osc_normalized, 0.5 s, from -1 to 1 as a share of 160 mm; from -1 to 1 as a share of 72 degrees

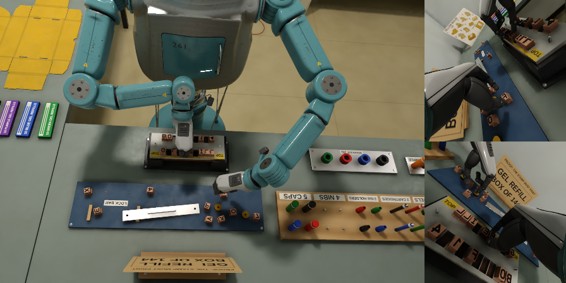R 419 -12 84, 0 -1 -100, 100 -1 0, 6, tips 15 31 124, 16 59 126, 6 45 62. L 540 122 56, 0 0 -100, -8 100 0, 14, tips 15 -27 124, 15 -67 126, 7 -43 74. Base. Camera 860 -15 1017, -46 9 -89, 0 100 10

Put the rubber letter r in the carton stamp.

[0.001, 0.001, -0.013, 0.000, 0.000, 0.000, 1.00, 0.001, -0.046, 0.009, -0.003, 0.037, 0.013, 0.000, 0.000, 0.000, -0.001, -0.001, -0.075, 0.000, 0.000, -0.003, 0.72, 0.000, 0.000, 0.000, 0.000, 0.000, 0.000, 0.000, 0.000, 0.000, 0.000, 0.000, 0.000]
